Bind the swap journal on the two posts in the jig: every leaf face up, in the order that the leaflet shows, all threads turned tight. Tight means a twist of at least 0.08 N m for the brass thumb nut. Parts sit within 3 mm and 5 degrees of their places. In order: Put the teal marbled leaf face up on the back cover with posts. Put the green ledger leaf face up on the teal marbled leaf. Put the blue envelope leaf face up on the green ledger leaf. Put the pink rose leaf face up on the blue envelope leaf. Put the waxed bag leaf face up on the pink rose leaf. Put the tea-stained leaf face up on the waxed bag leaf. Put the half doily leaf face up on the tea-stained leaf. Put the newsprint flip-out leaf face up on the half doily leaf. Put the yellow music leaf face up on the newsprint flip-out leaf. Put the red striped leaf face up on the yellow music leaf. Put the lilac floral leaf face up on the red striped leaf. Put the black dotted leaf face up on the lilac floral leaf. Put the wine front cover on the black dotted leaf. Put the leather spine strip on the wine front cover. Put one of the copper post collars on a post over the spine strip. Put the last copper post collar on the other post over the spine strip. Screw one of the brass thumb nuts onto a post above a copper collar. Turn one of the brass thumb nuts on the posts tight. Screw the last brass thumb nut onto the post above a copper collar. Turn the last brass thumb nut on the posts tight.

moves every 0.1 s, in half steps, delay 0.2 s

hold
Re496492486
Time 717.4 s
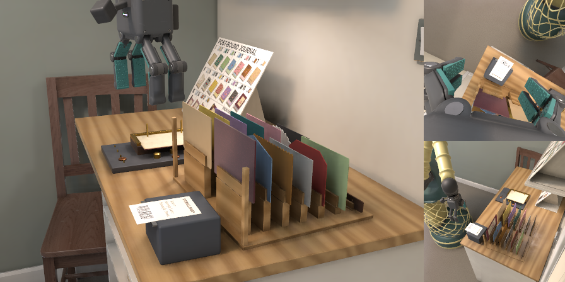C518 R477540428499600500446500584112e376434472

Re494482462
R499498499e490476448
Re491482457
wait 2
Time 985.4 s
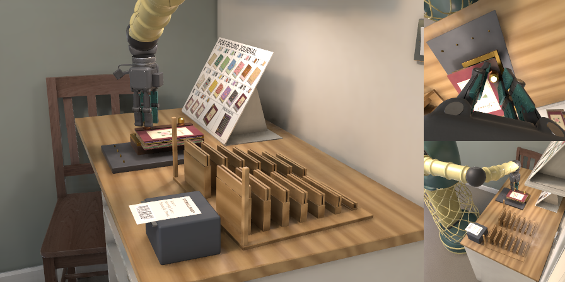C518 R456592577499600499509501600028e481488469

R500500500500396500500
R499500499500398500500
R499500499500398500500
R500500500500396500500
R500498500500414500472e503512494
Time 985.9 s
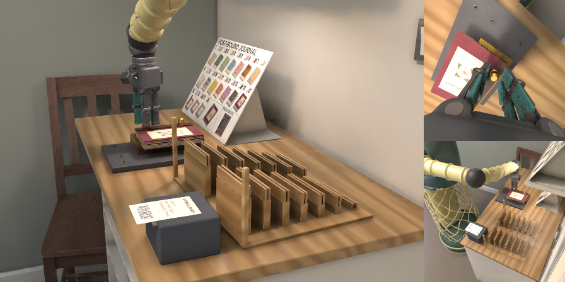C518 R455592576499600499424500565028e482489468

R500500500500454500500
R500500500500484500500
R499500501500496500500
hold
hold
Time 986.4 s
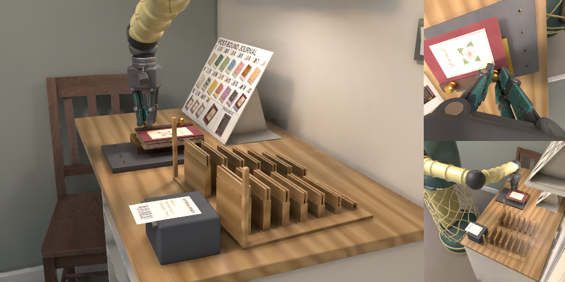C518 R456592576499600499402499520015e482491467

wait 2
R499500501500544500500
R499500501500586500500
R499500501500600500500
R499500501500604500500
R499500501500604500500
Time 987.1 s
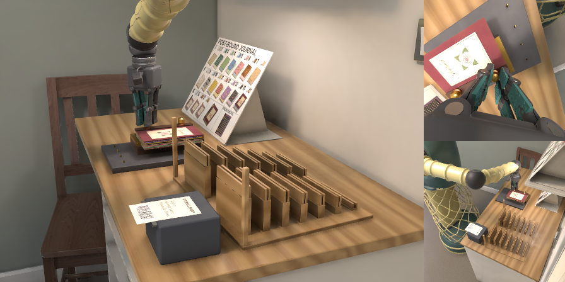C518 R456592576499600499418500557015e482490468

R499500501500604500500
R499500501500604500500
R499500501499606501500
R499500501499604501500
R499500501500604500500
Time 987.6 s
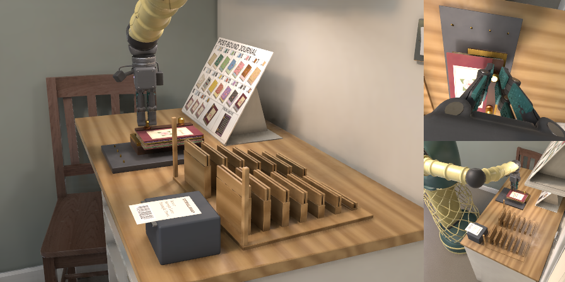C518 R456592576499600499498501600015e481488468

R499500501500604500500
R499500501500606500500
R499500501500604500500
R499500501500604500500
R499500501500602500500
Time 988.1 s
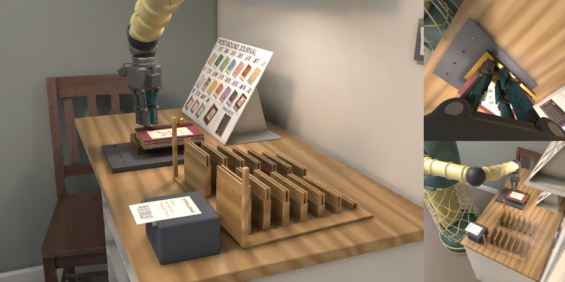C518 R456592576499600499582502558015e481485470

R499500501500604500500
R499500501500604500500
R499500501499604501500
R499500501499604501500
R499500501500604500500
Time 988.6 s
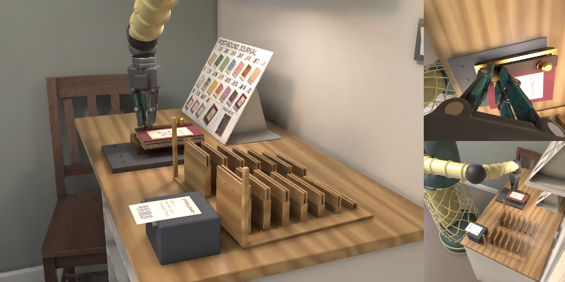C518 R456592576499600499594501467015e480482471

R499500501500604500500
R497500503500604500500
R497500503500604500500
R497500503500604500500
R497500503500602500500
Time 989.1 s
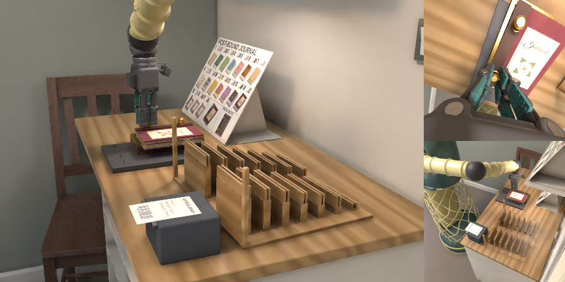C518 R456592576498600499526500404015e479478473

R499500501500604500500
R497500503500604500500
R497500503500604500500
R497500503500586500513
R497500503501550501500
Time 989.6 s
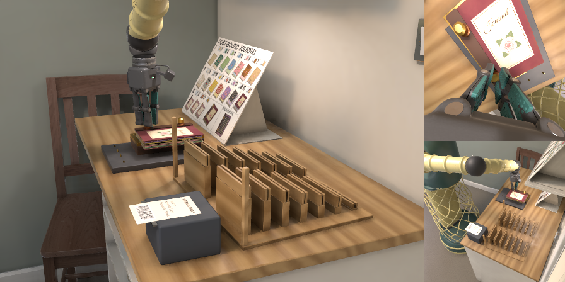C518 R456592576499600499437499422015e476472476

R499500501501518501500
R501500499499504501500
hold
R499500501500500500500
hold
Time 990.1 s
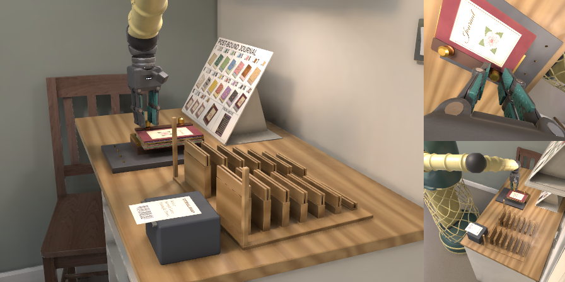C518 R456592576498600499416498446028e476470476

hold
hold
R500500500500458500500
R500500500500416500500
R501500499500398500500
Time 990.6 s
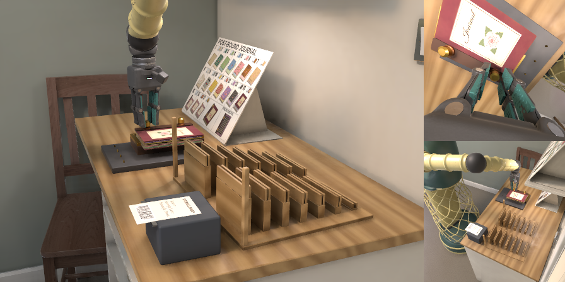C518 R455592577498600499428498430028e476471476

R501500499500396500500
R499500499500396500500
R499500501503396500500
R500500500501398501500
R501500499500398500500
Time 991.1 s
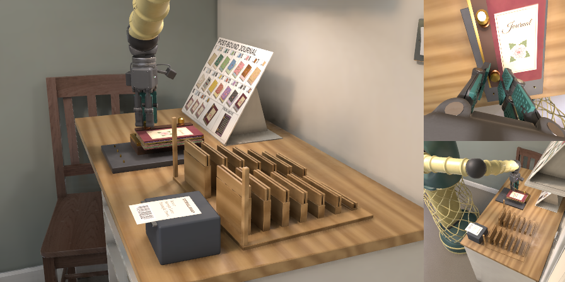C518 R455592577498600500507500400028e479477473

R500500500501396499500
R500500500500398500500
R500500500500398500500
R500500500500396500500
R499500499500398500500
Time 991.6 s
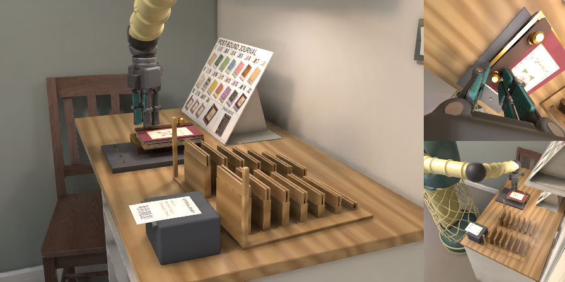C518 R456592577498600499586501448028e480482471

R500498500500396500500
R500500500501398501500
R500500500501398501500
R500500500500396500500
R500500500500398500500
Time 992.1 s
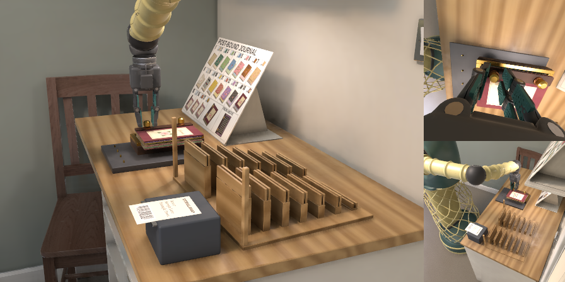C518 R456592576498600499591502541028e481486469

R499500501500396500500
R500500500500398500500
R500500500500398500500
R500500500500398500500
R500500500501396501500
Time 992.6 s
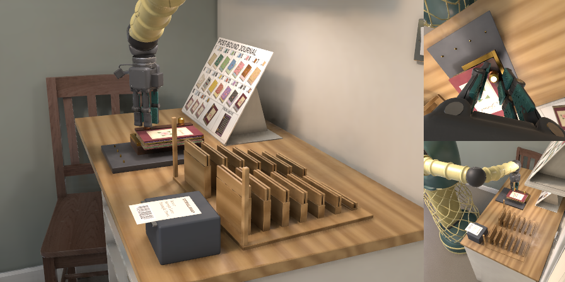C518 R456592577499600499519502598028e481488469

R499500499501398501500
R499500499501398499500
R500500500501396499500
R500500500500396500500
R500500500500398500500
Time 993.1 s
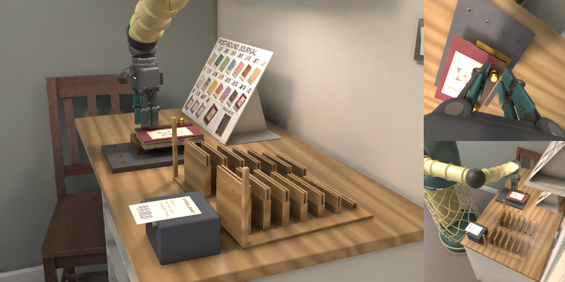C518 R455592576499600499430500572028e482490468

R500498500500416500472
R500498500500452500500
R499500501500482500500
hold
hold
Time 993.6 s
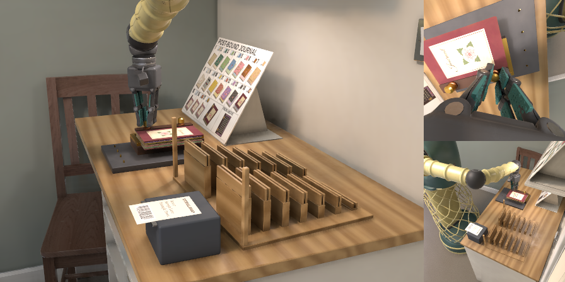C518 R455592576499600499402499520015e482490467

hold
hold
R499500501500544500500
R499500501500586500500
R499500501500600500500e500502500
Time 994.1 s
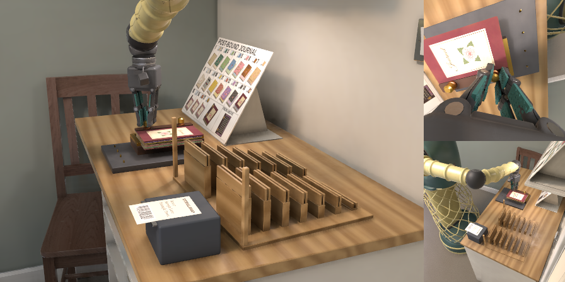C518 R455592576499600499405499532015e482490468

R499500501500604500500
R499500501500604500500
R499500501500604500500
R499500501500604500500
R499500501500604500500
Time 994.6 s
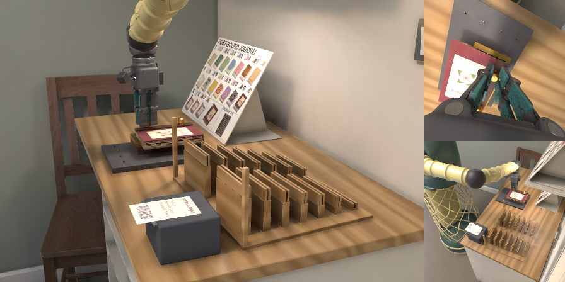C518 R456592576499600499470501595015e482489468

R499500501500604500500
R499500501500604500500
R499500501500604500500
R499500501500602500500
R499500501500602500500
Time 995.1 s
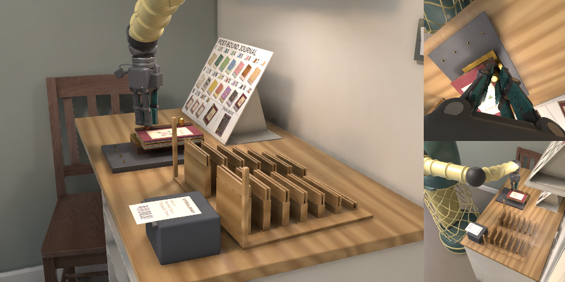C518 R456592576499600499562502579015e481487469

R499500501500604500500
R499500501500604500500
R499500501500602500500
R499500501500602500500
R499500501500602500500
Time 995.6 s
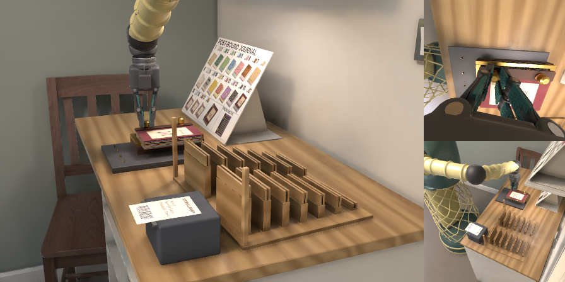C518 R456592576499600499600501494015e480484470

R499500501500602500500
R499500501500604500500
R499500501500604500500
R499500501500604500500
R499500501500602500500
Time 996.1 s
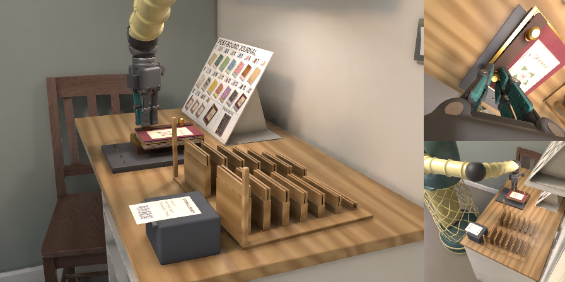C518 R456592576499600499553500415015e479480472

R497500503500602500500
R497500503500604500500
R497500503501604501500
R497500503501602501500
R497500503500602500500
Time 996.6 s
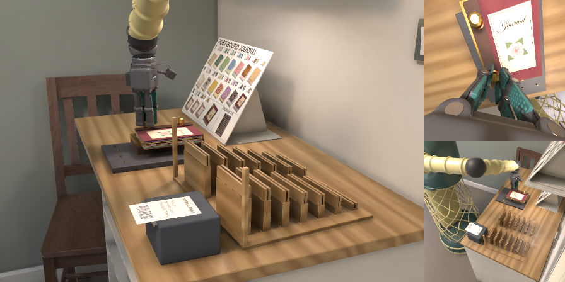C518 R456592576499600500460499408015e477474474

R497500503499586501513
R497500503500548500500
R499500501500518500500
hold
hold
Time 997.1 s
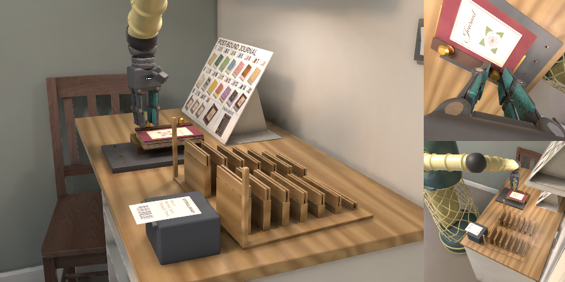C518 R455592577499600499415499447028e475470477

hold
hold
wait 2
R500498500501456501500
R500498500501414501500
R500498500500398500500
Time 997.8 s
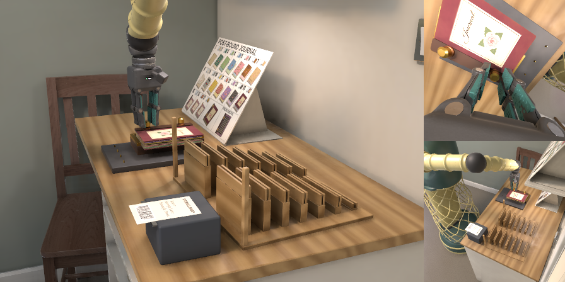C518 R455592577499600499422499437028e476471476

R501498499501398499500
R500498500500398500500
R499498501500398500500
R500500500500398500500
R500500500501396501500
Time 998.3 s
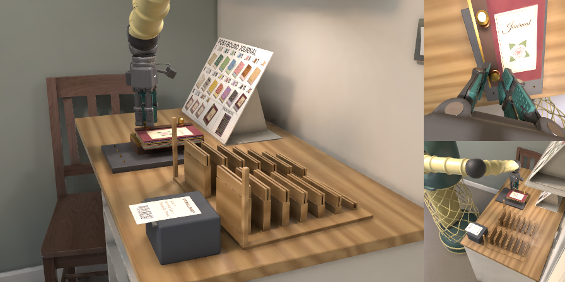C518 R455592577498600499516499401028e478477473

R500500500501396501500
R501500499501398499500
R500500500501398499500
R499500501500398500500
R500500500500398500500
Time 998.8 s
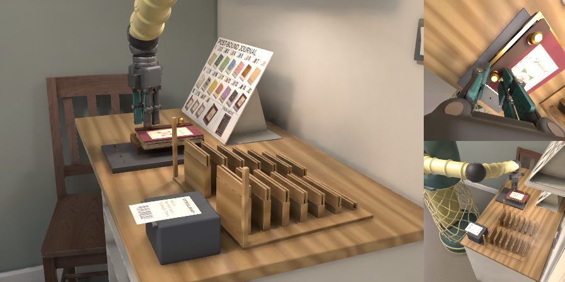C518 R456592576498600499586501449028e480482471

R500500500500396500500
R499500499500398500500
R499500499500396500500
R500500500500398500500
R500500500500398500500
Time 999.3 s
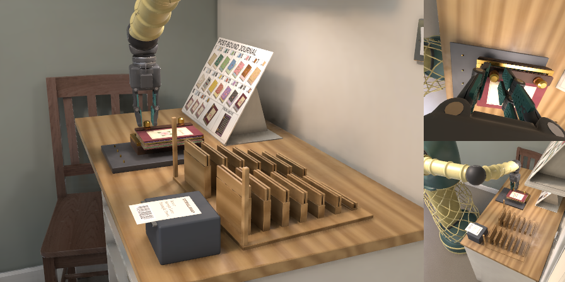C518 R455592576499600499591502541028e481485469

R500500500501398501500
R500500500501396501500
R500500500500396500500
R500500500500398500500
R500500500500396500500
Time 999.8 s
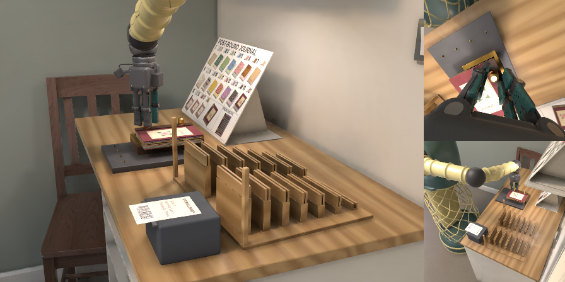C518 R455592576498600499519501598028e481488468

R500500500501398499500
R500498500501398499500
R500498500500396500500
R499500501500398500500
R499502501500398500500
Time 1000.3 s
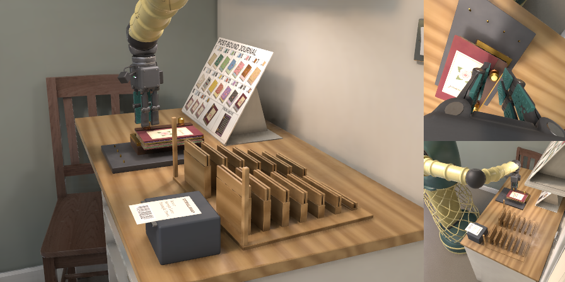C518 R456592576499600499430500572028e482490468

R500500500500414500472
R500498500500454500500
R500500500500484500500
R500500500
hold
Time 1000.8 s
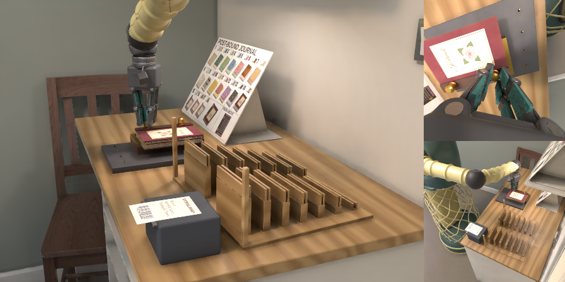C518 R456592576499600499402499520015e482491467

hold
hold
hold
R499500501500542500500
R499502501500586500500
R499504501500602500500e500502500
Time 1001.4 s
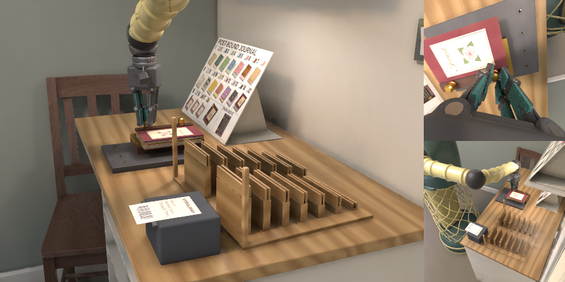C518 R456592576499600499405499531015e482490467

R499504501500604500500
R499506501500602500500
R499506501500604500500
R499506501500602500500
R499506501499602501500
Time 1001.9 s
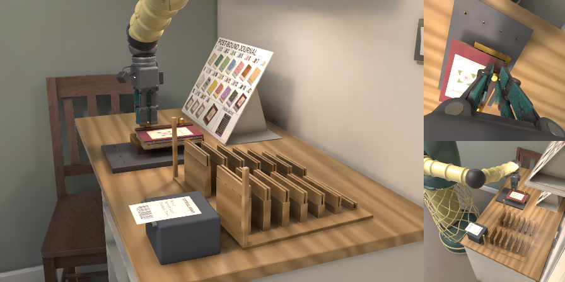C518 R456592576499600499471500596015e482489468

R499506501499604501500
R499506501500606500500
R499506501500604500500
R499506501500604500500
R499506501500602500500
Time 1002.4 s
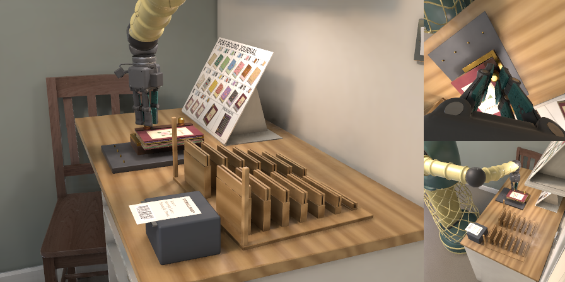C518 R456592576499600499562502579015e481487469

R499506501500604500500
R499504501500604500500
R499504501500604500500
R499506501500604500500
R499506501500604500500
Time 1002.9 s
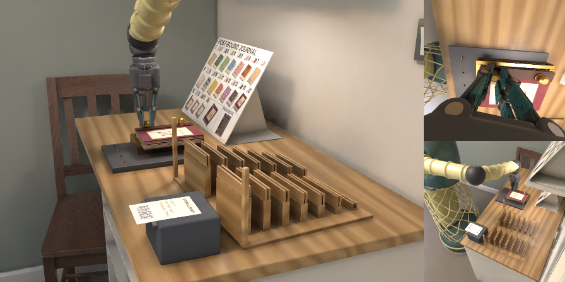C518 R456592576498600499600502495015e481484470

R497504503500604500500
R497504503500606500500
R497504503500604500500
R497502503500604500500
R497502503500606500500
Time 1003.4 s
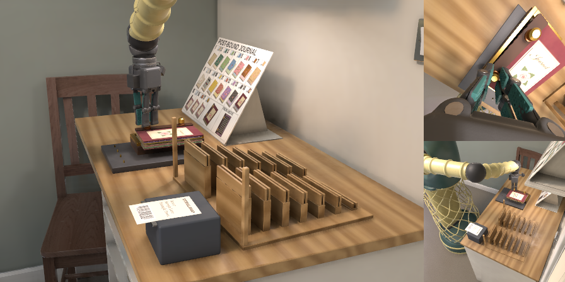C518 R456592576499600499554500416015e480481471

R497502503500606500500
R497502503501604501500
R497500503501604501500
R497500503500606500500
R497500503500606500500
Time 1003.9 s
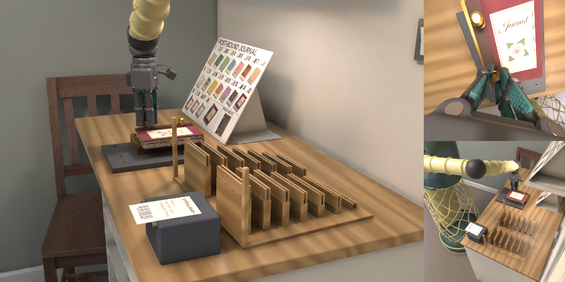C518 R456593576499600500462499408015e478476473

R497500503500586500500
R499500501500550500500
R499500501500518500500
R497500503501506501500
hold
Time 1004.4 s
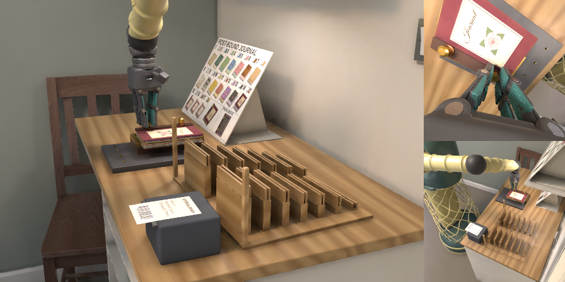C518 R456593576499600499416499445015e476472476

hold
R497500503500502500517
hold
hold
hold
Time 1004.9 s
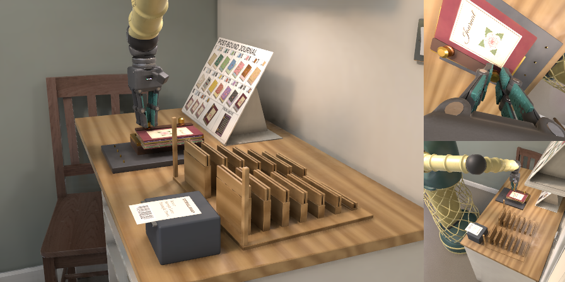C518 R455593577499600499416499446032e476472476

R500490497
R496472496501498501500
R485458487500490500509
R466454469500476500500
R448452456500464500515
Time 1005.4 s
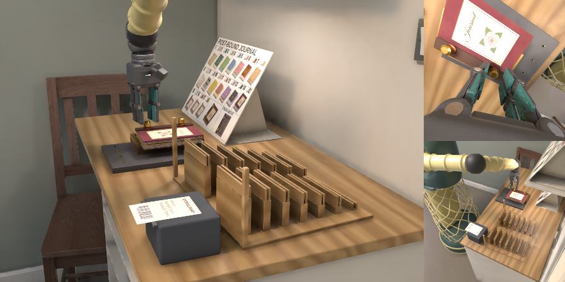C518 R454588575499600500417499444035e477468474

R439450451500458500500
R442452451499460501507
R447456455499464501500
R456464463499470501503
R467476473499478501500
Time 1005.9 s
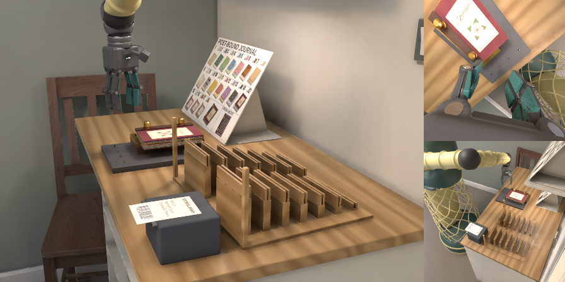C518 R440575563499600500441499419057e477457465

R482486484499486501500
R493494493
hold
hold
hold
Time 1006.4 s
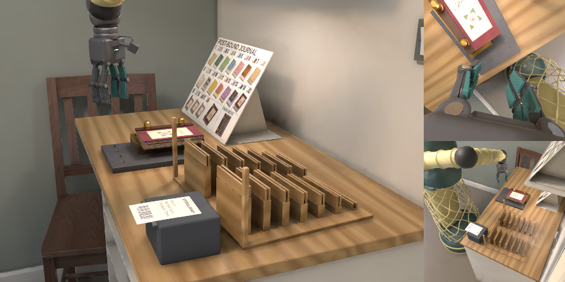C518 R436571559498600500450499413060e477454462

hold
hold
hold
hold
hold
